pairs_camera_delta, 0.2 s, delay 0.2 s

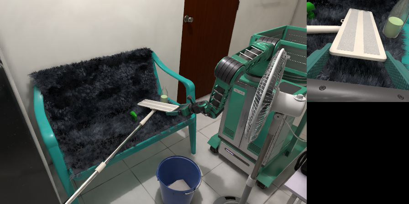R 142 58 1464, -65 9 75, 67 -39 63, 110. Camera 1331, 0 -85 -53

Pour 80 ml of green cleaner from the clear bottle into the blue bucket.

position x=+32 y=+6 z=+22 rotation rx=-3.2 ry=-2.0 rz=-6.2 grip=-20
